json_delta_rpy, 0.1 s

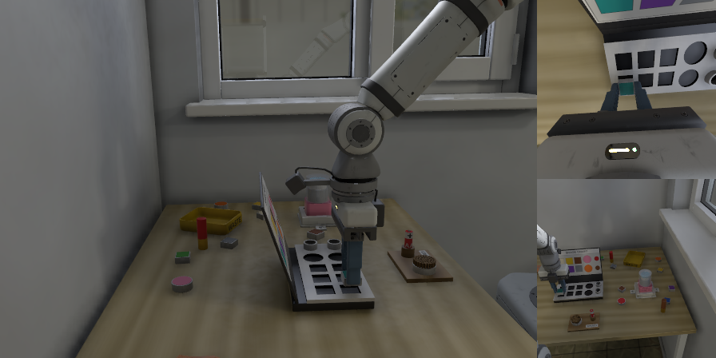R 448 51 52, 0 0 -100, 13 -99 0, 27. Base. Camera 507 720 377, 10 -96 -25, -100 -10 -2

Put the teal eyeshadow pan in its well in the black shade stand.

{"arm": {"position": {"x": 0.5, "y": -0.2, "z": -2.2}, "grip": 0.21}}
